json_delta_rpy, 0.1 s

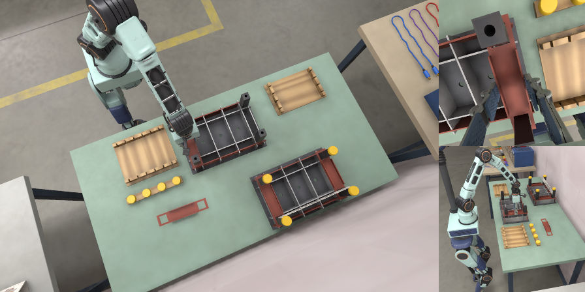R 433 162 936, 0 0 -100, -2 -100 0, 47. Base. Camera 723 160 2031, -20 10 -98, 38 92 2

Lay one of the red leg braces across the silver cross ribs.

{"arm": {"position": {"x": 0.0, "y": -0.1, "z": -8.3}, "grip": 0.27}}
